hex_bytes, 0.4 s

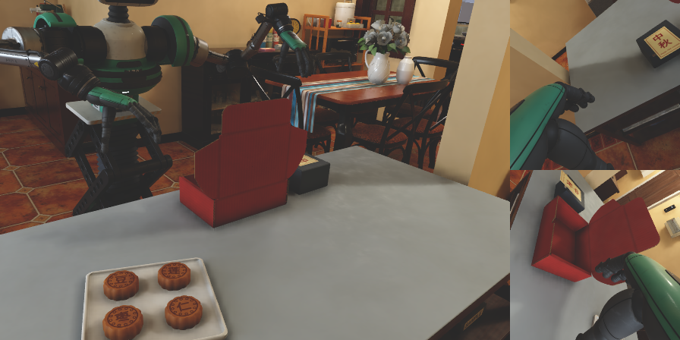R -265 317 891, 25 94 -25, 94 -18 28, 96, tips 15 -12 123, 21 106 124, 4 106 125, -13 107 122, -28 104 102. L 141 226 1481, 0 100 0, -70 0 71, 96, tips 15 12 123, 21 -106 124, 4 -106 125, -13 -107 122, -28 -104 102. Base. Camera 503, 2 38 92, 100 -6 0

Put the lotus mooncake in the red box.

8088018008008008000008008008008008008008008008008008008008008008008008008008008008000008008008008008008008008008008008008008008008008F66CE836
